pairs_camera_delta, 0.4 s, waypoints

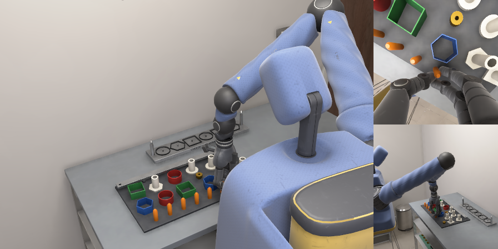R 139 223 1540, 5 86 50, 52 -45 73, 0, tips 0 -11 175, 15 17 179, -15 -1 173. Base. Camera 1822, -6 -86 -50

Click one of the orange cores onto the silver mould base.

position x=+1 y=-52 z=-6 rotation rx=+0.5 ry=+5.9 rz=+3.1 thumb thumb_x=+0 thumb_y=+26 thumb_z=-14 index index_x=+0 index_y=-30 index_z=-14 middle middle_x=+0 middle_y=-10 middle_z=-5
